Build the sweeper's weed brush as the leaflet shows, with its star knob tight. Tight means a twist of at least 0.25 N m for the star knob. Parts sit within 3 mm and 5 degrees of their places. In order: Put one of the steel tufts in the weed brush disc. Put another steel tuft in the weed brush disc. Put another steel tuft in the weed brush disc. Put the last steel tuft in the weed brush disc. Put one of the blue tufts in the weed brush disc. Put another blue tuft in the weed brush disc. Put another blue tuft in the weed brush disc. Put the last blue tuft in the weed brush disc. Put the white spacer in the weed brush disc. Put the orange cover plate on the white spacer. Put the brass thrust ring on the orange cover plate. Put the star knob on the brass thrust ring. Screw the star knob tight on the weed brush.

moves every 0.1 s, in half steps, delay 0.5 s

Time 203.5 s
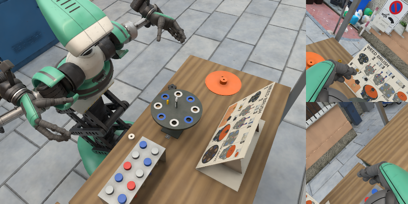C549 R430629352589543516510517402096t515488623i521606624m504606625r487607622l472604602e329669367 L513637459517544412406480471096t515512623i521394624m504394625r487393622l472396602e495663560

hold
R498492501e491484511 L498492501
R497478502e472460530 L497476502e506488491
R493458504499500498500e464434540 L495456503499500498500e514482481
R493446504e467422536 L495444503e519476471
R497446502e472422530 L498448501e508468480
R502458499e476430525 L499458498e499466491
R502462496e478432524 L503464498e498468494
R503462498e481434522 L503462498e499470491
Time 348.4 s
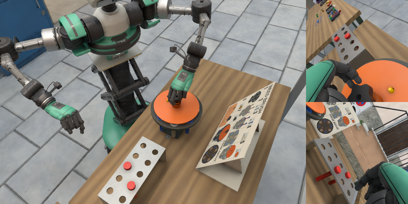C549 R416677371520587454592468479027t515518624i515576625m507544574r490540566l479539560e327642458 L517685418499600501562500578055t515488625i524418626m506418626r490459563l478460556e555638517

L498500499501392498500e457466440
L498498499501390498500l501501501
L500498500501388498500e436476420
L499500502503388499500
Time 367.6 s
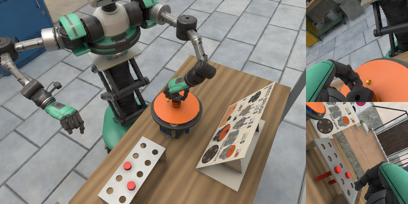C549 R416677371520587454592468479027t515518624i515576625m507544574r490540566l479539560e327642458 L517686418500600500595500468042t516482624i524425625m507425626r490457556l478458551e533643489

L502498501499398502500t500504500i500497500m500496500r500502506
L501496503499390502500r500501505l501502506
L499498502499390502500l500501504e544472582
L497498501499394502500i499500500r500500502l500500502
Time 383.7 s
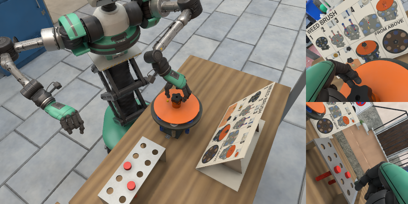C549 R416677371520587454592468479027t515518624i515576625m507544574r490540566l479539560e327641458 L517686418499600499404499527055t515489624i524418626m507418626r490460566l479461560e537621497

L503500502500508500500t500495500i500505500m500506500
L503500502498514499500t500496500i500505500m500506500
L502500501498524499500t500501500i500505500m500506500
L500500500500538500500t500497500i500502500m500502499
L500498500500554500500t500486498i499505499m500505498r500499498l500499498e530496539
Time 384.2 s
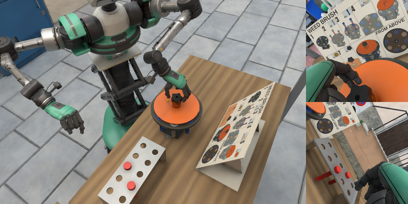C549 R416677371520587454592468479027t515518624i515576625m507544574r490540566l479539560e327641458 L517686418499600500404499526050t515486624i524421626m507421626r490460566l479461560e537621497

L497498501500572500500t501475495i499509498m500509497r500500497l501500497
L500498500500588500500t501473494i499512497m499512496l501499497
L500496500499604502500t501473494i499514497m499514496r500500497l501499497e550518569
L500496500499610502500r500500497
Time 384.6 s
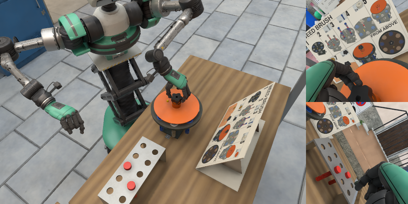C549 R416677371520587454592468479027t515518624i515576625m507544574r490540566l479539560e327641458 L518686418500600499408500538045t516486624i524425626m506426626r490460566l479461560e539621499

L500496500497606501500l500500498
L501496498497600501500t500474493r500500497l500500498
L501496498497596501500
L501496498497594501500r499499497l500499498
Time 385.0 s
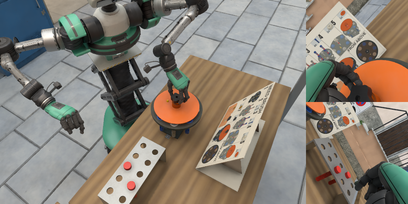C549 R416677371520587454592467479027t515518624i515576625m507544574r490540566l479539560e327642458 L517687418499600500432499573042t516482624i523426625m506425625r491460563l479461557e546622508

L503496499498594499500
L503498499500598500500
L503498499500602500500r500499499l500499498
L501498498502608501500
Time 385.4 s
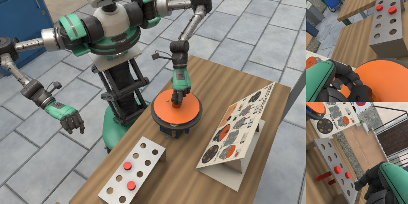C549 R416677371520587454592468479027t515518624i515576625m507544574r490540566l479539560e327642458 L517687418499600501506499600041t516483624i524426625m506426625r491460559l479460554e554628519

L501500498502614501500e447524408
L500500500502618501500t496474494r500498499
L499500502502614501500
L498500503503594502500t492475494i499516497m501513496
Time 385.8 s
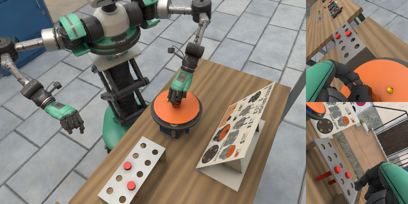C549 R416677371520587454592467479027t515518624i515576625m507544574r490540566l479539560e327642458 L517686418500600501566499575041t517482624i524426625m506426625r490459557l478459552e555638517

L499498506503570499500
L499498509503540499500t490475494i500517497m502510497
Lt488475493
hold
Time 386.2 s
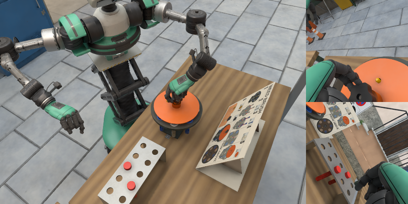C549 R416677371520587454592468479027t515518624i515576625m507544574r490540566l479539560e327642458 L517686418500600500600500509041t521481624i523424625m505427625r490457556l478458550e546644502

Lt487475493
Lt493478494i500515497m501508497
Lt494490498i501507499m501504499
Lt501500500i500499500m501500500
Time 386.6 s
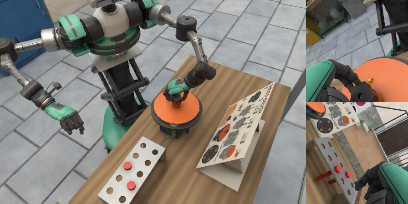C549 R415678371520587454592468479027t515518624i515576625m507544574r490540566l479539560e327642458 L517686417500600500596500471040t522481624i522424625m505429625r490457556l478458550e533644488

Lt500501500m500499500
Lt500501500i500498500m500499500
Lt500501500i500498500m500499500
Lt501503500i500496500m500497500
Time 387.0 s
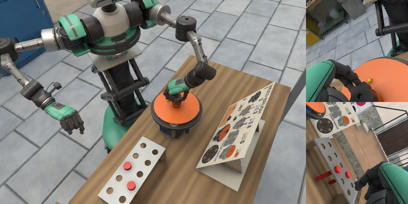C549 R416677371520587454592468479027t515518624i515576625m507544574r490540566l479539560e327642458 L517686417500600501595501470040t521482624i522424626m505428625r490457556l478458550e533644488

Lt498507500i501493500m501490499r500502504l500502504
Lt496506500i501495500m502489499l500501503
Lt495504500i501499500m502493500r500502507l501502505
Lt496501500i501501500m501499500r500500504l500501502
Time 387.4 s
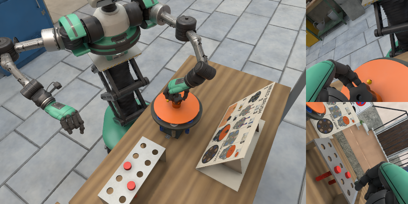C549 R416677371520587454592468479027t515518624i515576625m507544574r490540566l479539560e327642458 L517686418500600501595501469045t521484624i522422626m504425626r490457556l478458550e533644488

L499480497500498500500m500502500r500500504l500500502
L500456496499494502500l500500502e497474498
L515448509495484501500m500501500r500500502
L538464534490468501500
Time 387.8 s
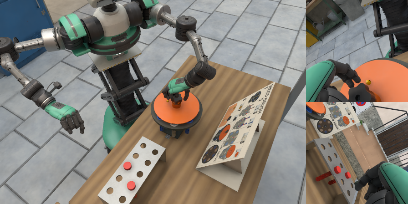C549 R416677371520587454592468479027t515518624i515576625m507544574r490540566l479539560e327642458 L517686418500600501595501468060t518490625i523415626m506415625r490459559l478459553e533644488

L560482559485456503500r500501501l500500502
L573492573482448503500r500501501
L574498579479444504500e592512654
L572500579480444502500l501500501e569510662
